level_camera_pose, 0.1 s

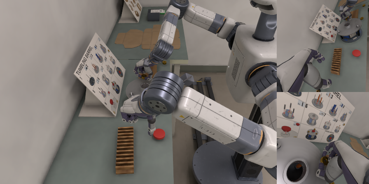R -6 655 906, -1 100 1, -78 -1 63, 11, tips 19 29 107, 21 64 108, 7 45 63, -10 41 57, -22 41 52. L -14 487 440, 1 100 0, 63 0 -77, 63, tips 15 -8 124, 23 -86 126, 6 -85 126, -10 -41 66, -22 -39 59. Base. Camera 771, -3 63 77, 100 5 0
R499664477499600501422499563011t500500500i500500500m500500500r500500500l500500500 L496622360501600500563500423063t500500500i500500500m500500500r500500500l500500500 B500500500

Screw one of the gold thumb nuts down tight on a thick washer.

R499664477500600500422500563019t496493500i499507500m500499503r500500502l500500501 L497622360501600500563500423063t500501500
